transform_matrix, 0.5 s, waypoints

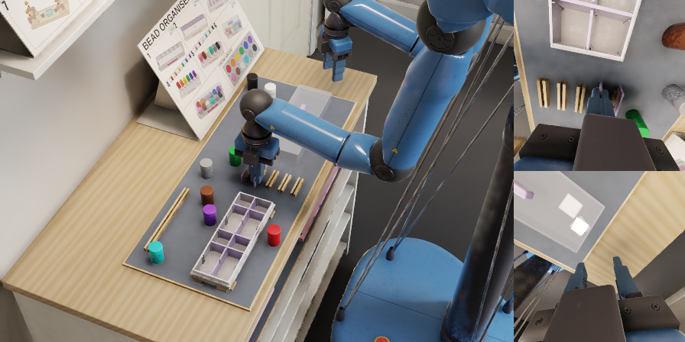R 404 -216 81, 0 0 -100, 70 -71 0, 46. L 455 178 34, 0 0 -100, 100 0 0, 2. Base. Camera -40 1305 1344, 28 -63 -72, -92 -40 -1
right matrix: 0.710 0.704 -0.003 0.404 0.704 -0.710 -0.002 -0.216 -0.003 -0.001 -1.000 0.081; gripper: 0.046
left matrix: -0.003 1.000 0.000 0.455 1.000 0.003 0.002 0.178 0.002 0.000 -1.000 0.034; gripper: 0.002
base: 0.000 0.000 0.000

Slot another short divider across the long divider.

left matrix: 0.015 1.000 -0.001 0.455 1.000 -0.015 0.002 0.184 0.002 -0.001 -1.000 0.069; gripper: 0.000
